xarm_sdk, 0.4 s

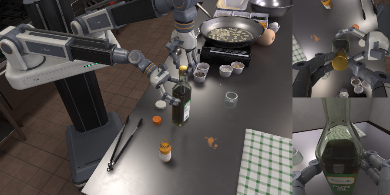R 609 406 1056, 81 45 -38, 49 -87 1, 55, tips 0 -36 145, 12 37 146, -12 36 146. L 609 406 1193, 1 0 -100, -93 -38 -1, 22, tips 0 20 144, 12 -19 146, -12 -20 146. Camera 1187 80 1664, -70 22 -68, 36 93 -7
right.set_servo_cartesian([609.4, 405.9, 1056.2, 178.8, -67.5, 30.4])
right.set_gripper_position(373)
right.move_thumb(0.0, -36.0, 145.1)
right.move_index(11.5, 36.7, 146.4)
right.move_middle(-11.5, 36.3, 146.3)
left.set_servo_cartesian([609.0, 406.5, 1192.9, -179.6, -0.3, -68.0])
left.set_gripper_position(150)
left.move_thumb(0.0, 19.6, 144.4)
left.move_index(11.5, -19.1, 145.6)
left.move_middle(-11.5, -20.2, 145.5)

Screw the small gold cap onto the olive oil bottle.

right.set_servo_cartesian([609.8, 406.1, 1056.2, 179.5, -67.5, 29.8])
right.set_gripper_position(272)
right.move_thumb(0.0, -4.4, 135.2)
right.move_index(11.5, 11.7, 140.4)
right.move_middle(-11.5, 11.2, 140.3)
left.set_servo_cartesian([608.9, 409.6, 1192.1, -179.4, 0.0, -116.5])
left.set_gripper_position(51)
left.move_thumb(0.0, -5.0, 133.1)
left.move_index(11.5, 1.4, 137.7)
left.move_middle(-11.5, 2.0, 136.9)
